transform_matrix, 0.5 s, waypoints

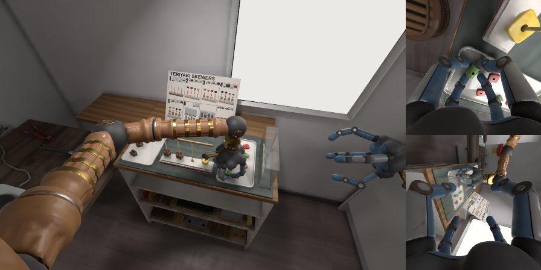R 561 -392 260, 12 94 -33, 73 14 67, 112, tips 0 -66 179, 66 0 179, 0 66 178, -66 0 178. L 615 -47 32, 0 0 -100, 43 90 0, 35, tips 0 27 179, 27 0 179, 0 -28 179, -28 0 179. Base. Head 7 45. Camera 117 7 759, 70 9 -70, 12 -99 0
right matrix: -0.673 0.730 0.119 0.561 0.319 0.140 0.937 -0.392 0.668 0.669 -0.327 0.260; gripper: 0.112; thumb: 0.000 -0.066 0.179; index: 0.066 0.000 0.179; middle: 0.000 0.066 0.178; ring: -0.066 0.000 0.178
left matrix: -0.904 0.428 0.000 0.615 0.428 0.904 0.000 -0.047 0.000 0.000 -1.000 0.032; gripper: 0.035; thumb: 0.000 0.027 0.179; index: 0.027 0.000 0.179; middle: 0.000 -0.028 0.179; ring: -0.028 0.000 0.179
base: 0.000 0.000 0.000
head: 0.121 0.779

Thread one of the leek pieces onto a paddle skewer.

right matrix: -0.672 0.731 0.119 0.561 0.319 0.140 0.937 -0.392 0.668 0.668 -0.327 0.260; thumb: 0.000 -0.065 0.179; index: 0.066 0.000 0.178
left matrix: -0.904 0.427 -0.002 0.615 0.427 0.904 -0.002 -0.047 0.001 -0.002 -1.000 0.030; gripper: 0.017; thumb: 0.000 0.016 0.175; index: 0.014 0.000 0.175; middle: 0.000 -0.013 0.174; ring: -0.014 0.000 0.175
